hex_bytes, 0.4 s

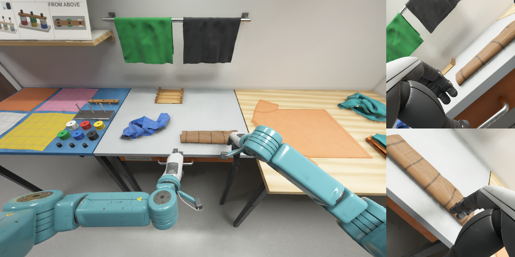R 151 473 334, 0 100 1, 1 -1 100, 96, tips 15 -10 124, 21 103 125, 4 104 125. L -54 501 305, 0 87 50, 0 50 -87, 38, tips 15 -21 125, 21 -75 126, 4 -73 126. Base. Head 0 45. Camera 1290, 0 71 71, 100 0 0

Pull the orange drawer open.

8008008008008008000008008008008008008008008008007698DB8F4AB78017FCAE78017D47FE7FF80C7FD80181D7FD800800800800800
